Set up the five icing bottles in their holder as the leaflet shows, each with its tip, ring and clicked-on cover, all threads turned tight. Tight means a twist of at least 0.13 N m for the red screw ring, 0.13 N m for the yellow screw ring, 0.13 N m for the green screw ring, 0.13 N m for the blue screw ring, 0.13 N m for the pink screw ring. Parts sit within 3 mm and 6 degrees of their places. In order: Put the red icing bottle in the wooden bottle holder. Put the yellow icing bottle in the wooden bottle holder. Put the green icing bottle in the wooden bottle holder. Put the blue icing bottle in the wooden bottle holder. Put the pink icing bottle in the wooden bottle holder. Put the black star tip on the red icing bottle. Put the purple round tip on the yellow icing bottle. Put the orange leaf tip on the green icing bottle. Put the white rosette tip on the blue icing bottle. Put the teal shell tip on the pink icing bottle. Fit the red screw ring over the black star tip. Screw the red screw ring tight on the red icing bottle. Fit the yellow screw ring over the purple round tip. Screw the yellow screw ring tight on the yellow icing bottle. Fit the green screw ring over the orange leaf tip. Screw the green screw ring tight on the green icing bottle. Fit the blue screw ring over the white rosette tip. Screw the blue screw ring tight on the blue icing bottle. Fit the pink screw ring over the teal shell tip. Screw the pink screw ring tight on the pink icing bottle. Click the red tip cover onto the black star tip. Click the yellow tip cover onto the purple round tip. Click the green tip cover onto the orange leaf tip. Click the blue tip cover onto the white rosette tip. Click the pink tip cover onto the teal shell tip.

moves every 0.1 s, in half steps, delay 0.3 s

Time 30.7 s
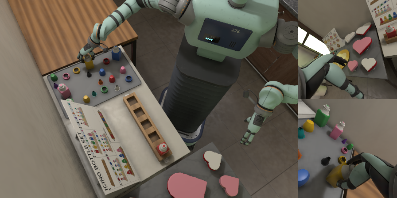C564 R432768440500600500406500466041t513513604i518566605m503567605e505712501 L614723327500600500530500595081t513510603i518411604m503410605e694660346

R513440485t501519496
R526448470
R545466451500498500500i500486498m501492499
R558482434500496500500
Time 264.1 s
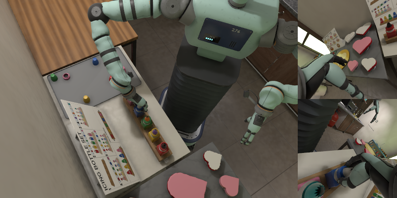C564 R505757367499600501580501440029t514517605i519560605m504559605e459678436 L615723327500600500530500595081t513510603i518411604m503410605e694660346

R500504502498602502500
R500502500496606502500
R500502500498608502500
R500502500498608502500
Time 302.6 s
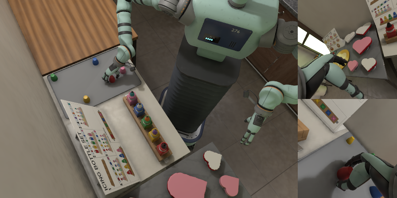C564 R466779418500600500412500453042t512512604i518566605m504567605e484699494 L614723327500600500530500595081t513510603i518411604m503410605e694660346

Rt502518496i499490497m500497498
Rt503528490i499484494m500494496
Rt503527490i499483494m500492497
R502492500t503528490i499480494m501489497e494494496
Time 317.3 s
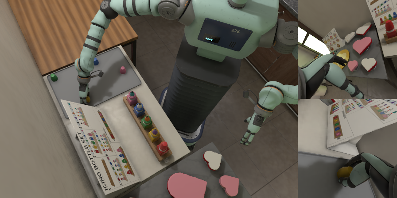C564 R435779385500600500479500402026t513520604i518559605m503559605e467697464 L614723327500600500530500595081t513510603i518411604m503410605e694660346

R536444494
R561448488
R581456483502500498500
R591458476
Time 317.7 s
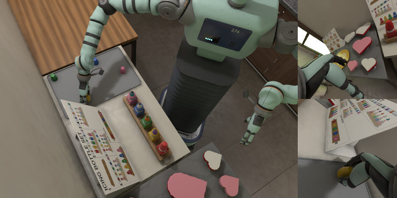C564 R437772385500600500479500402025t513520604i518559605m503558605e465692465 L614723327500600500530500595081t513510603i518411604m503410605e694660346

R592458472
R592460470
R590460468e508534494
R588460467
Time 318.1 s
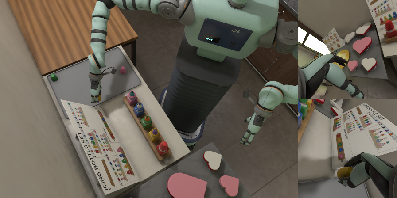C564 R455763380500600501479501402025t513520604i518558605m503558605e464686468 L614723327500600500530500595081t513510603i518411604m503410605e694660346

R586460463
R586460459
R585458455
R583458453
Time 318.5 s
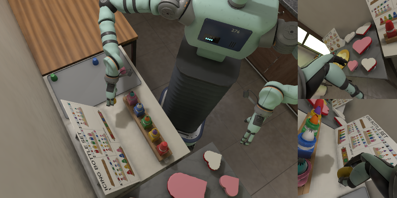C564 R475755372500600501479501402025t513520604i518558605m503558605e466692467 L614723327500600500530500595081t513510603i518411604m503410605e694660346

R581462451
R581466449
R581472445
R578478439
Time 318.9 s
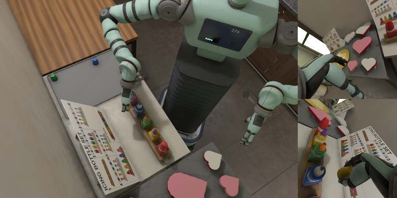C564 R493746362500600501479501402025t513520604i518558605m503558605e466701454 L614723327500600500530500595081t513510603i518411604m503410605e694660346

R576482435
R572484436
R563488442498500500500
R551496453
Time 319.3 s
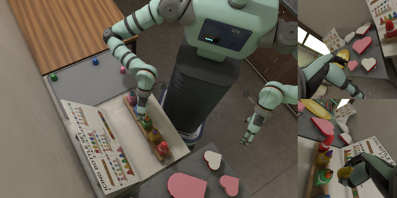C564 R510741348500600501479501402025t513520604i518558605m503558605e471710433 L614723327500600500530500595081t513510603i518411604m503410605e694660346

R532512470
R515524487
R504518498
hold
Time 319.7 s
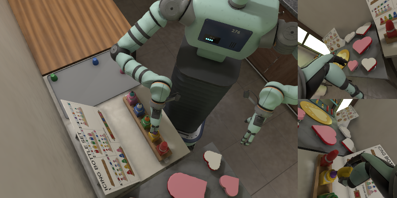C564 R523740336500600501479501402025t513520604i518558605m503558605e480714415 L615723327500600500530500595081t513510603i518411604m503410605e694660346

hold
hold
hold
hold
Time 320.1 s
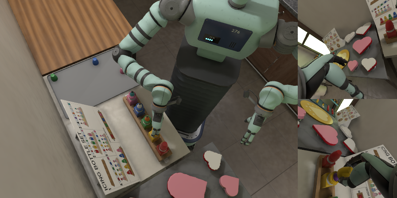C564 R524744335500600500479500402025t513520604i518558605m503558605e483716414 L614723327500600500530500595081t513510603i518411604m503410605e694660346

hold
R498496502
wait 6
R500512502
R500524502
R500524502
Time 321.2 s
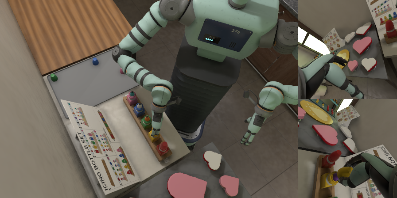C564 R524744335500600500479500402025t513520604i518558605m503558605e483716414 L614723327500600500530500595081t513510603i518411604m503410605e694660346

R500522502t503529489
R500518502
R500514502
R500510502
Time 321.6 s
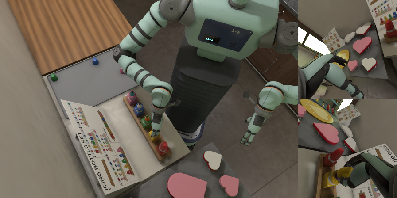C564 R524748335500600500479500402026t512520604i518559605m503558605e483718415 L614723327500600500530500595081t513510603i518411604m503410605e694660346

R500506502
R500502502
hold
hold
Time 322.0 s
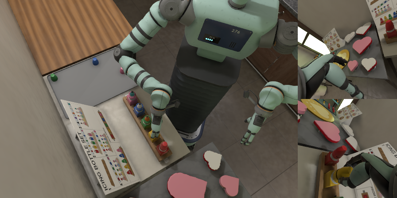C564 R524752335500600500479500402027t512519604i518559605m503559605e484719416 L614723327500600500530500595081t513510603i518411604m503410605e694660346

R500502504
R500508504
R500510502
R500512502
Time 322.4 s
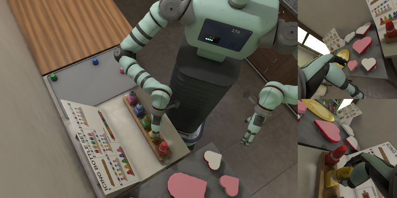C564 R524753335500600500479500402027t512519604i518559605m503559605e484719417 L614723327500600500530500595081t513510603i518411604m503410605e694660346

hold
hold
R500504502
R500500504
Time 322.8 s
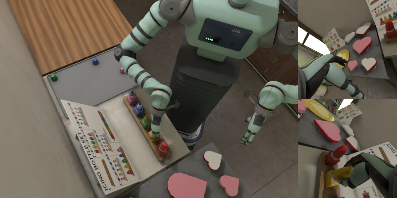C564 R524753335500600500479500402027t512519604i518559605m503559605e484719417 L615723327500600500530500595081t513510603i518411604m503410605e694660346

R500496504
R500492502
R500492502
hold
hold
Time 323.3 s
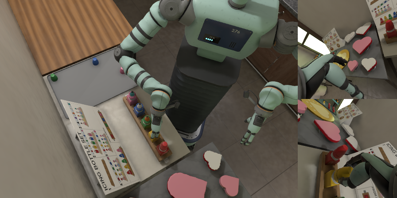C564 R524753335500600500479500402027t512519604i518559605m503559605e484719417 L614723327500600500530500595081t513510603i518411604m503410605e694660346

hold
hold
R500500502
R500502502
hold
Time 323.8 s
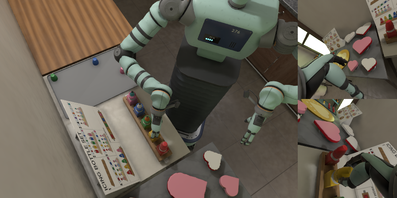C564 R524753335500600500479500402027t512519604i518559605m503559605e484719417 L614723327500600500530500595081t513510603i518411604m503410605e694660346

hold
Rt502516496i499490497m500495498
Rt500499500i500499500m500499500
Ri500501500m500501500
Rt500499500i500502500m500502500
Rt500499500i500502500m500503500
Rt500498500i500503500m500503500
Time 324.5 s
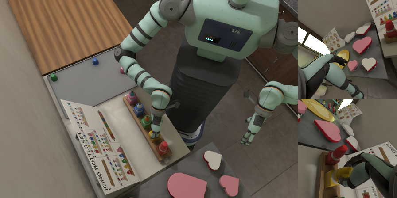C564 R524753335500600500479500402029t512518604i518559605m503559605e484719417 L615723327500600500530500595081t513510603i518411604m503410605e694660346

Rt500492500i500508500m500508500
Rt500493500i500506500m500506500
Rt501496500
R500498502
R500482502t500501500
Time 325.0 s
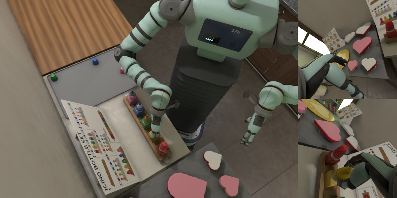C564 R524753335500600500479500402041t512512605i518566606m503566606e484719417 L614723327500600500530500595081t513510603i518411604m503410605e694660346

R500454502t500501500
R492442506500504500500
R477448515500508500500
R458466527500514500500
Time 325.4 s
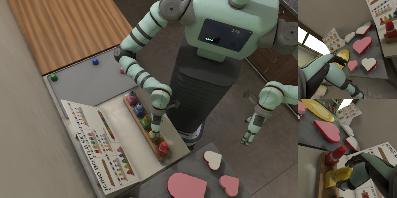C564 R524751335500600500479500402045t513510605i518568605m503568606e484719416 L614723327500600500530500595081t513510603i518411604m503410605e694660346

R434490542500522500500
R419506551500528500500
R411512553500532502500
R409514556502532502500
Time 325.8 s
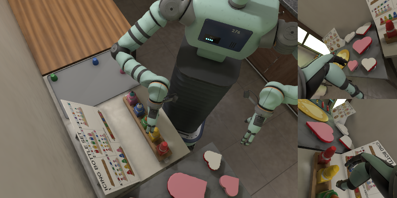C564 R517742339501600500470500404045t513510605i518568605m503568606e481716418 L615723327500600500530500595081t513510603i518411604m503410605e694660346

R409516556502532500500
R411516555500532500500
R411514555500532502500
R411516555500532502500
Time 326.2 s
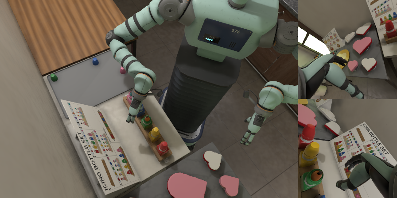C564 R497745351501600500449501414045t513510605i518568605m503568606e474714433 L614723327500600500530500595081t513510603i518411604m503410605e694660346

R411516555500532502500e487470557
R409514556500532502500
R409514556500532502500
R411516555502532500500
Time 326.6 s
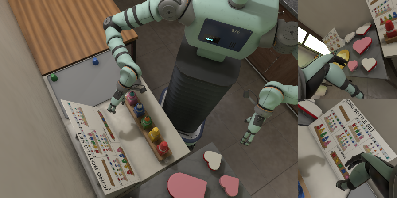C564 R477749363501600500429500429045t513510605i518568605m503568606e470709449 L614723327500600500530500595081t513510603i518411604m503410605e694660346

R411514553502532500500
R411514553500532502500
R411514555500532502500
R411514555500532502500
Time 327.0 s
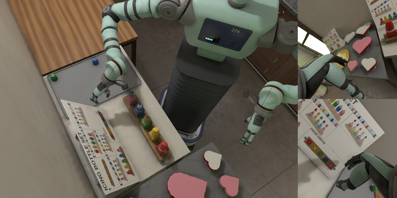C564 R460752373501600500416501446045t513510605i518568605m503568606e468702460 L614723327500600500530500595081t513510603i518411604m503410605e694660346

R413514555500532502500
R413514555500532502500e498492508
R411516555500532502500e496492502
R411514555500532502500
